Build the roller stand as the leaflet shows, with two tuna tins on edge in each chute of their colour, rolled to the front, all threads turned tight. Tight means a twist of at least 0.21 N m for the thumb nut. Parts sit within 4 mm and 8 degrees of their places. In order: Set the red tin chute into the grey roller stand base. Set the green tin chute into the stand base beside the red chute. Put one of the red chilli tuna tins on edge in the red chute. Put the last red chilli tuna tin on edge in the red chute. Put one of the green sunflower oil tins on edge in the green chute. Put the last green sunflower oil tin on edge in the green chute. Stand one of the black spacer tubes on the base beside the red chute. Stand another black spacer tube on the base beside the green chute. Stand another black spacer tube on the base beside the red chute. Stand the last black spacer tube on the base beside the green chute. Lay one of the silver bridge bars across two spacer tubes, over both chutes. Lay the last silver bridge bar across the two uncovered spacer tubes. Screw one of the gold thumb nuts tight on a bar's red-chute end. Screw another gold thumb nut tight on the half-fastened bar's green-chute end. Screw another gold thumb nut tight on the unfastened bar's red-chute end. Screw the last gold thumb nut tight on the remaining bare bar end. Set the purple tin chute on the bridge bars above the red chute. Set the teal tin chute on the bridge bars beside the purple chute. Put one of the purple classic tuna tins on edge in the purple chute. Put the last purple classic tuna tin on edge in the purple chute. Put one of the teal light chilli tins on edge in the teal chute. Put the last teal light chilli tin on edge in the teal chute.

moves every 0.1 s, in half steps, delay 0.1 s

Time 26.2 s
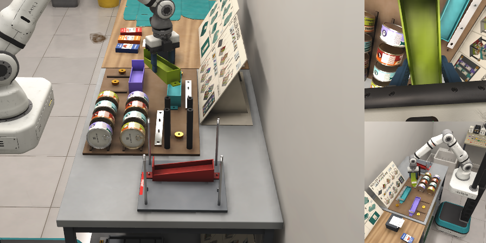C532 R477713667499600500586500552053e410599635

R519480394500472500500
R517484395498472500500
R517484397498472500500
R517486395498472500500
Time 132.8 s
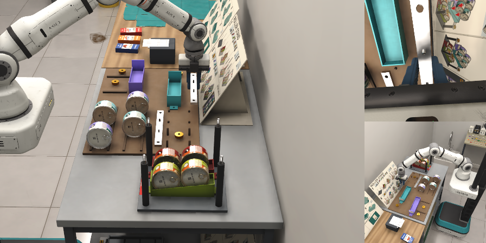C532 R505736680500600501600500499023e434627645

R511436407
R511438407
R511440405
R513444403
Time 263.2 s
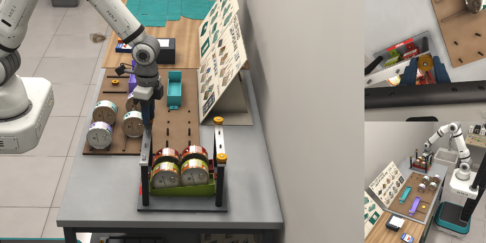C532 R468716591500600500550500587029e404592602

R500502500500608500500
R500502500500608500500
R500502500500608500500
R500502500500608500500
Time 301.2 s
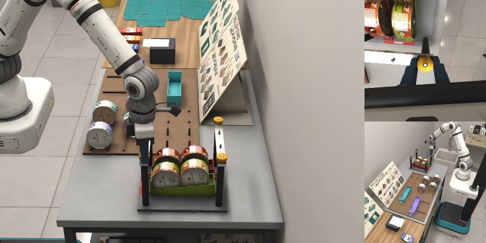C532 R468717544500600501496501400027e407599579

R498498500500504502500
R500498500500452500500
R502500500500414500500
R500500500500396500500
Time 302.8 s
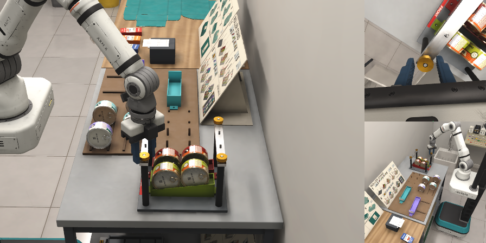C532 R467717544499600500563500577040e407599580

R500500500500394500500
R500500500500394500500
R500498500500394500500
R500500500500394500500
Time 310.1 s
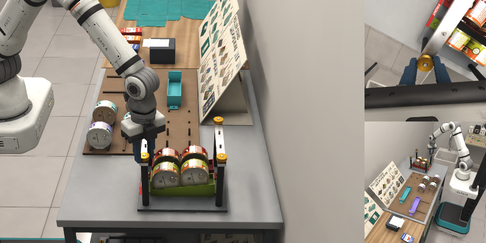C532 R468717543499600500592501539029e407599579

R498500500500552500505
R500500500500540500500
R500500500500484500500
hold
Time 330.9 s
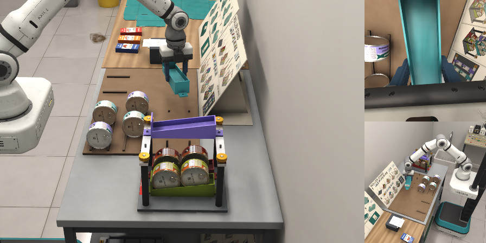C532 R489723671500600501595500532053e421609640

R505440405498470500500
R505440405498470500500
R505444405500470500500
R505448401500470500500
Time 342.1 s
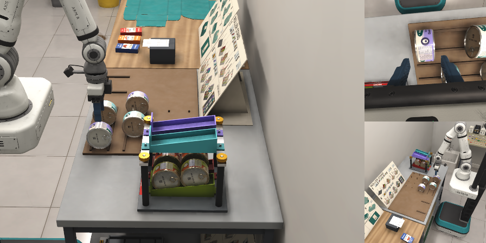C532 R426728617499600500500500600065e390585614

R500500500
hold
hold
hold
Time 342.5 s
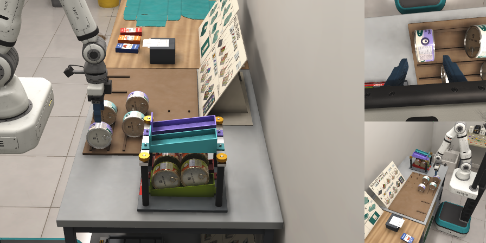C532 R426728617499600500500500600065e390585614

R500478500
R500460500500500500492
R498460500
R496476500
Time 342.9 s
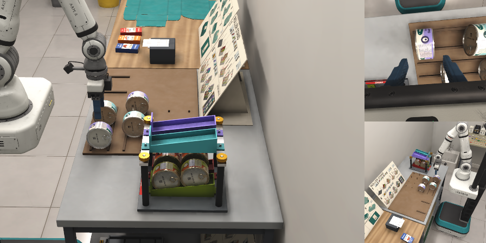C532 R426723617499600500500500600063e383582613

R498512500
R500530500
R500520500
hold
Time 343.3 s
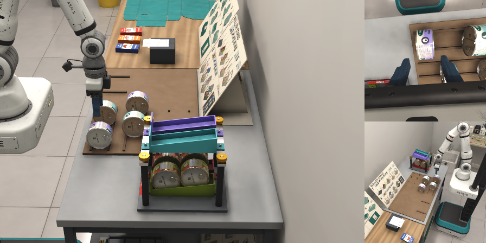C532 R426725617499600500500500600057e386583614

hold
hold
R504520500
R502524500
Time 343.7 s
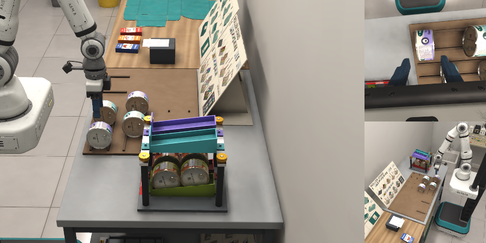C532 R426725617499600500500500600057e388584614

hold
hold
hold
hold
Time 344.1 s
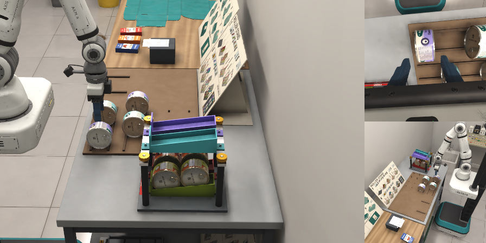C532 R426728617499600500500500600057e390584614

R502500500500500502508
hold
hold
hold
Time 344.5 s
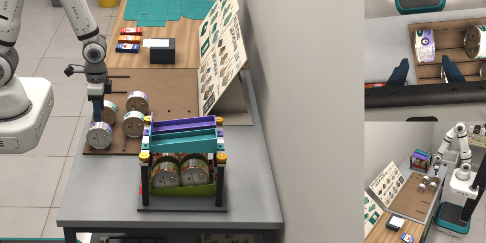C532 R426728617498600500500500600065e390585614

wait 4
R498498500
hold
hold
hold
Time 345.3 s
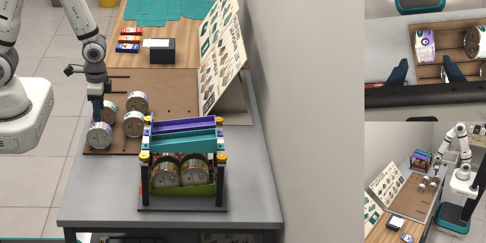C532 R426728617498600500500500600065e390584614

R500480500
R498460500500502500492
R496460500
R498476500500500498500
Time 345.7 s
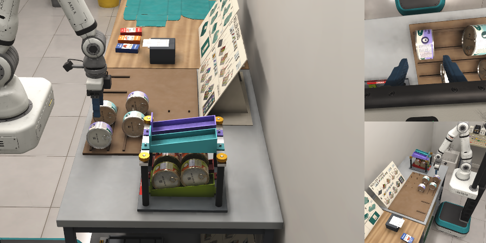C532 R425722617498600500501500600062e382582613

R502514500
R502532500
hold
hold
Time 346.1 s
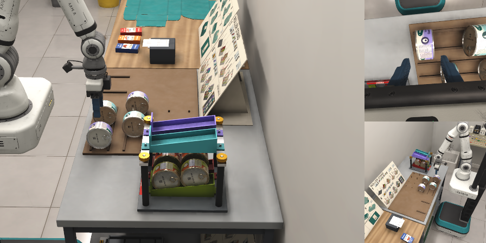C532 R426725617499600500501500600057e386583614

hold
R500500500
hold
hold
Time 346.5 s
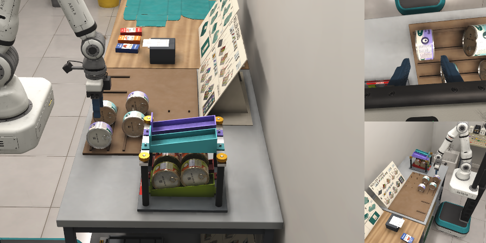C532 R426725617499600500501500600057e386583614

R500520500
R502524502500500502500
hold
R500500500
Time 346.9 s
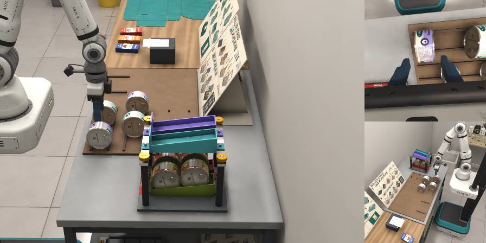C532 R426728618498600500501500600057e390585614

hold
hold
hold
hold
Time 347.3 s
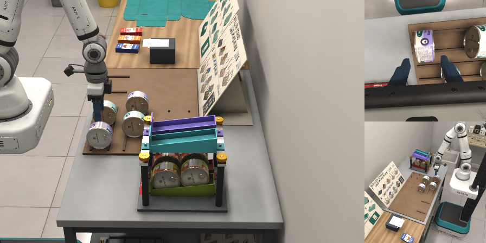C532 R426728618498600500501500600057e390585614

R498498500500500500508
hold
R500500500
hold
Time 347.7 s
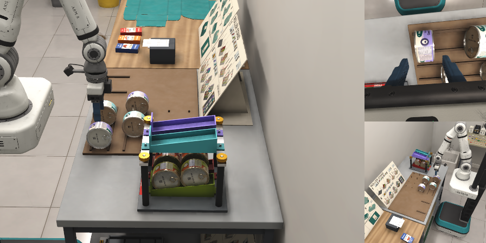C532 R426728618498600500501500600065e390584614

hold
hold
R498510500498500506492
R498520500499500514500
R498528500501500520500
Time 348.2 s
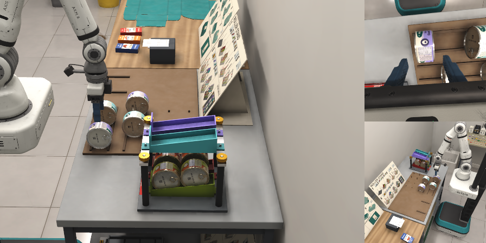C532 R425729618495600500501501600059e394586614

R498532498502500522500
R498542498499500514500
R498550500
R498552500
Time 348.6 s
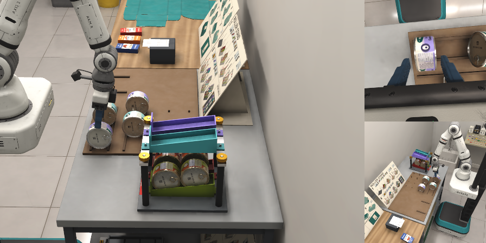C532 R425738617483598500501501600057e407593615

R498546500
R500532500
R500518500
hold
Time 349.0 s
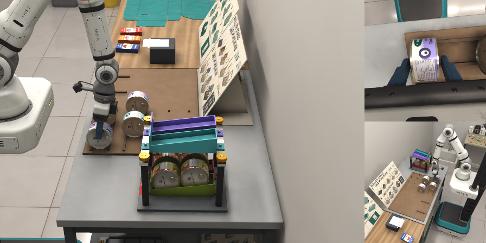C532 R425746618483598499501501600057e415598616

hold
R500500500500500500480
hold
hold
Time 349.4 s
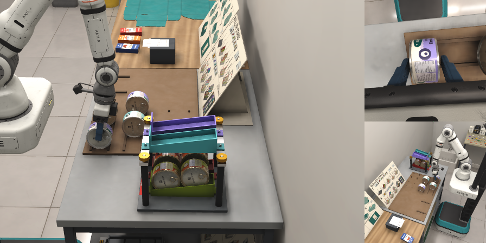C532 R425747617483598499501501600051e415599616

hold
hold
hold
R500498500500500500493
R500498500500500500504
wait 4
R500474500
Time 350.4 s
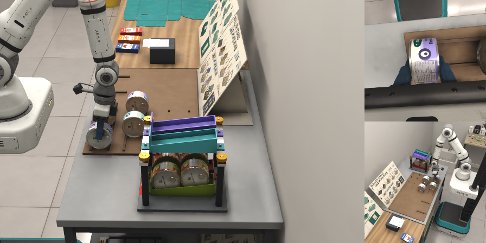C532 R425747617483598500501501600043e415599616

R500446500
R498418500
R500400500
R506394496
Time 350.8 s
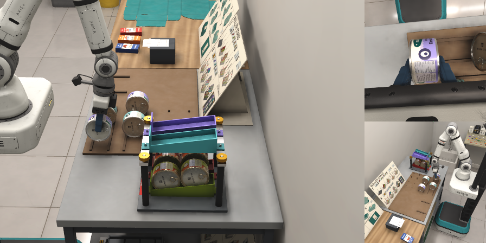C532 R425734618483599500501500600043e398588614

R511394491
R523398482
R534402476
R544410469
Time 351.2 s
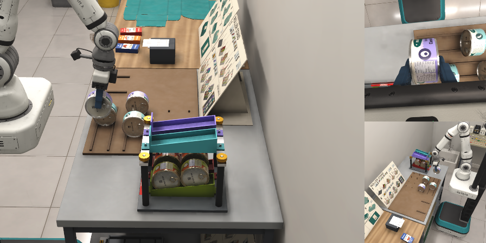C532 R429711615483599500501500600043e379581612

R551416462
R559424456
R565430451
R569438449
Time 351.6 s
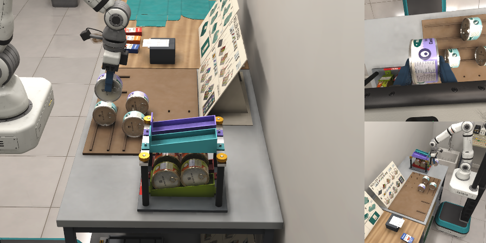C532 R440693606483598500501500600043e377580609

R572446447
R578464442
R584482440500500500500
R584504438
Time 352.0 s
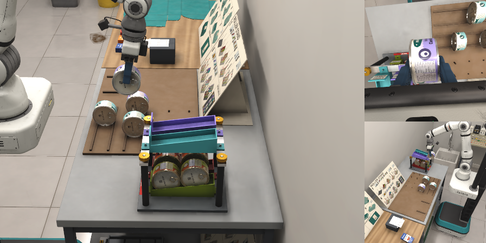C532 R457683595482598500501500600043e388584605

R584520438
R580530440
R576534444
R563536453
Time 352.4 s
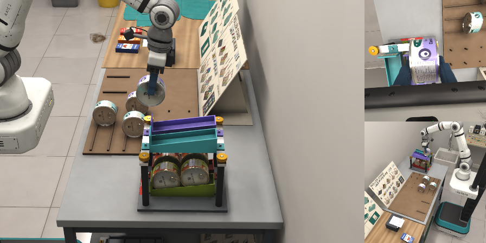C532 R475688582482598501501500600043e405593599

R546534467
R523528482
R506522496
R500514500
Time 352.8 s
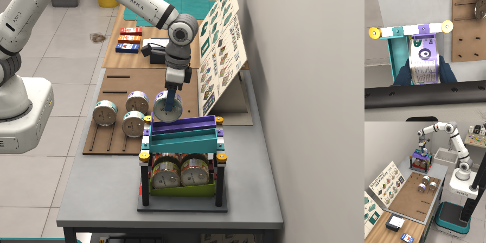C532 R484694575482598500501500600043e413598596

R500508502
hold
R498500500
hold
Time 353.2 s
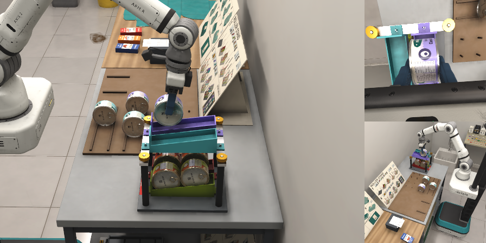C532 R484696576483598500501500600043e413598596

hold
hold
R498500500
R496500500502502502500
R498504500
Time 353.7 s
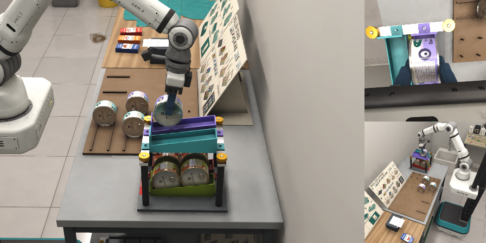C532 R483697576482598500501500600043e413598596

R500508500500500500500
R500510502
R498508502
R498508500
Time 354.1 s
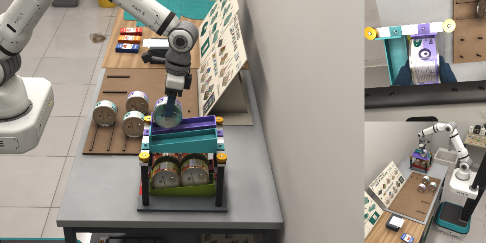C532 R483699576482598501501499600043e414599595

R500510500
R500510500
R500508500
R498508500
